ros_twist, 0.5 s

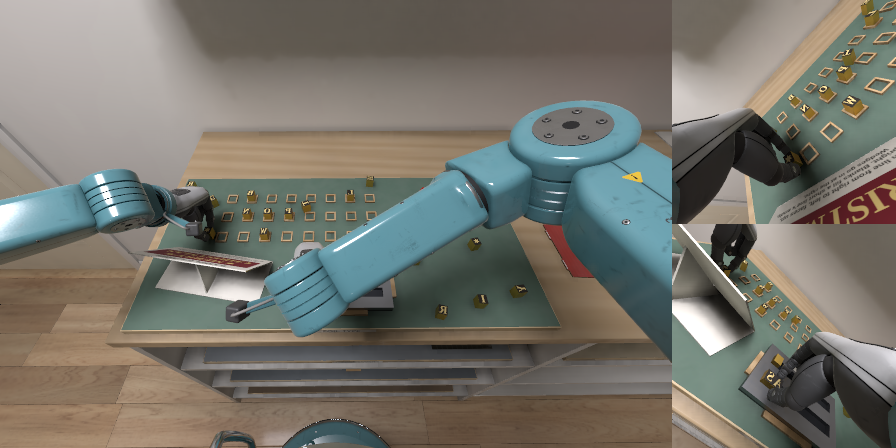R 373 44 49, -2 1 -100, 100 -1 -2, 9, tips 15 29 125, 16 62 126, 7 44 65. L 510 266 41, 0 0 -100, -100 7 0, 7, tips 15 -30 125, 16 -61 126, 6 -43 74. Base. Head 0 52. Camera 143 0 519, 62 0 -78, 0 -100 0

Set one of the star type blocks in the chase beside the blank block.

right_twist: {linear: {x: 0.064, y: -0.076, z: 0.069}, angular: {x: -0.08, y: 0.00, z: 0.34}}
right_gripper: {position: 0.019}
right_thumb: {thumb_x: 0.000, thumb_y: -0.010, thumb_z: 0.000}
right_index: {index_x: 0.000, index_y: 0.015, index_z: 0.000}
right_middle: {middle_x: 0.000, middle_y: -0.001, middle_z: 0.018}
left_twist: {linear: {x: 0.000, y: -0.002, z: 0.023}, angular: {x: 0.00, y: 0.00, z: 0.00}}
left_gripper: {position: 0.000}
left_thumb: {thumb_x: 0.002, thumb_y: -0.012, thumb_z: -0.004}
left_index: {index_x: 0.002, index_y: 0.013, index_z: -0.004}
left_middle: {middle_x: 0.000, middle_y: 0.000, middle_z: -0.006}
cmd_vel: {linear: {x: 0.000, y: 0.000}, angular: {z: 0.000}}
head: {pan: 0.00, tilt: 0.00}
